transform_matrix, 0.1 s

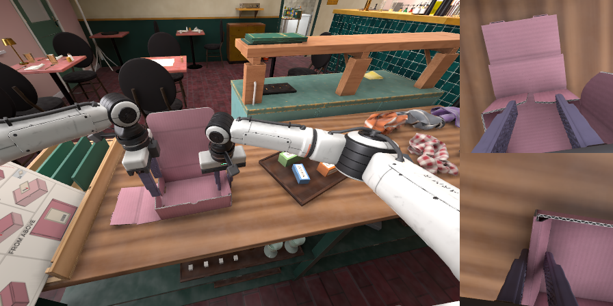R 519 -75 29, 11 -3 -99, 0 100 -3, 25. L 531 139 79, 2 -1 -100, 100 0 2, 62. Base. Head -12 42. Camera 149 -17 515, 73 -16 -67, -21 -98 0
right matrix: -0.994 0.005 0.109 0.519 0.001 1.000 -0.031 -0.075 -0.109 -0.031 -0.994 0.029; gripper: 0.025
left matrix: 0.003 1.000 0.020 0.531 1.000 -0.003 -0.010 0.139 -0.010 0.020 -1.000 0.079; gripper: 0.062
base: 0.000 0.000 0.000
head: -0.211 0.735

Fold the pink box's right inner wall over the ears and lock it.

right matrix: -0.994 0.005 0.105 0.520 0.000 0.999 -0.051 -0.082 -0.105 -0.051 -0.993 0.024; gripper: 0.007
left matrix: 0.003 1.000 0.001 0.527 1.000 -0.003 -0.002 0.141 -0.002 0.001 -1.000 0.061; gripper: 0.063
